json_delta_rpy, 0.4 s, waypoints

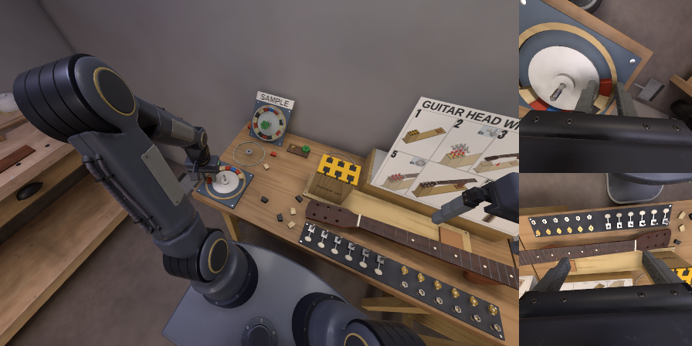R 297 -266 323, 0 0 -100, 0 100 0, 110. L 312 388 31, 1 0 -100, -38 92 -1, 30. Base. Camera 36 32 649, 51 25 -82, 44 -90 0

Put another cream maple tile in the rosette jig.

{"right": {"position": {"x": 0.1, "y": 0.1, "z": 0.0}}, "left": {"position": {"x": 1.7, "y": -24.6, "z": 45.6}}, "base": {"forward": 0.0, "left": -0.2, "turn_left": 0.0}}
